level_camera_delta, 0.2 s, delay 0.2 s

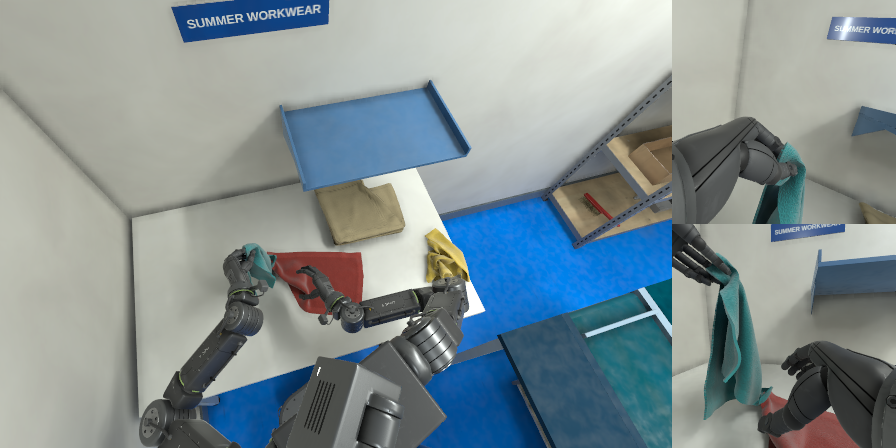R -51 1060 343, -78 60 19, -9 -40 91, 63, tips 13 1 104, 18 77 105, 3 77 105, -11 78 102, -23 78 91. L -185 881 373, 33 52 79, 83 24 -50, 0, tips 14 -34 105, 19 -46 107, 4 -43 108, -10 -38 102, -23 -40 92. Base. Camera 1214, 5 88 47, 100 -6 0

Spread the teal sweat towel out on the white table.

R482485499477512527501t500500500i500500500m500500500r500500500l500501500 L500500500t501482493i498514494m500508496r500499500l500499500 B500500500
